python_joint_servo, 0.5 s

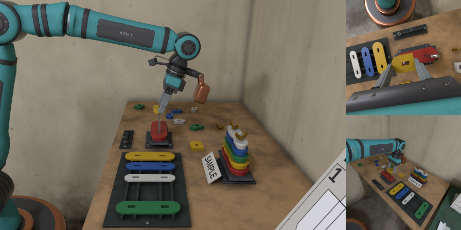R joints -18 9 92 2 98 6, 637 195 148, -33 -7 -94, -20 98 0, 57. Camera 830 -779 465, -15 93 -33, 99 17 3
arm.servo_j([-0.315, 0.149, 1.612, 0.033, 1.719, 0.108])
arm.gripper.move(0.057)

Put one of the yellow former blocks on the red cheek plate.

arm.servo_j([-0.314, 0.169, 1.719, 0.033, 1.591, 0.103])
arm.gripper.move(0.046)
